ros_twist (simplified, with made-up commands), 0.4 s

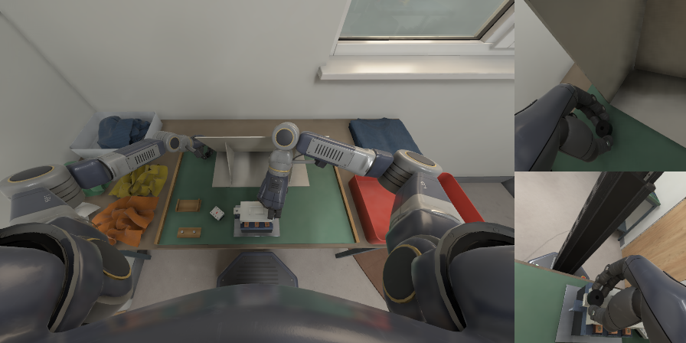R 295 -62 942, -2 -4 -100, -95 30 1, 18, tips 15 31 124, 24 66 125, 6 64 125, -10 43 56, -22 42 51. L 599 235 826, 4 -3 -100, -87 49 -5, 20, tips 15 -28 124, 24 -63 125, 6 -63 125, -10 -41 65, -21 -39 59. Base. Head 0 58. Camera 102 1 1473, 53 0 -85, 0 -100 0

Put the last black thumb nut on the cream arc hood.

right_twist: {linear: {x: 0.000, y: 0.000, z: 0.000}, angular: {x: 0.00, y: 0.00, z: 0.00}}
right_gripper: {position: 0.004}
right_thumb: {thumb_x: 0.000, thumb_y: 0.000, thumb_z: 0.000}
right_index: {index_x: 0.000, index_y: 0.000, index_z: 0.000}
right_middle: {middle_x: 0.000, middle_y: 0.000, middle_z: 0.000}
right_ring: {ring_x: 0.000, ring_y: 0.000, ring_z: 0.000}
right_little: {little_x: 0.000, little_y: 0.000, little_z: 0.000}
left_twist: {linear: {x: -0.011, y: 0.016, z: 0.052}, angular: {x: 0.00, y: 0.00, z: -0.10}}
left_gripper: {position: 0.004}
left_thumb: {thumb_x: 0.001, thumb_y: -0.006, thumb_z: -0.003}
left_index: {index_x: -0.001, index_y: 0.008, index_z: -0.002}
left_middle: {middle_x: 0.000, middle_y: 0.007, middle_z: -0.002}
left_ring: {ring_x: 0.000, ring_y: 0.000, ring_z: -0.007}
left_little: {little_x: 0.002, little_y: -0.001, little_z: -0.006}
cmd_vel: {linear: {x: 0.000, y: 0.000}, angular: {z: 0.000}}
head: {pan: 0.00, tilt: 0.00}
